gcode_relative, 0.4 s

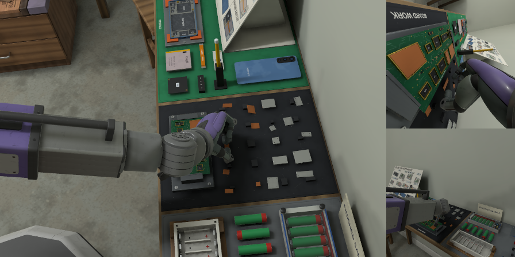R 728 -30 16, 61 -9 -79, 19 98 4, 15, tips 18 24 104, 17 72 105, 6 37 87, -9 31 78, -18 32 70. Base. Camera 553 -608 908, 10 58 -81, 95 -30 -10

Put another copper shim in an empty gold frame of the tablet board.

G91 G1 X0.6 Y-0.5 Z-7.3 A0.0 B-0.2 C0.0 S15.2
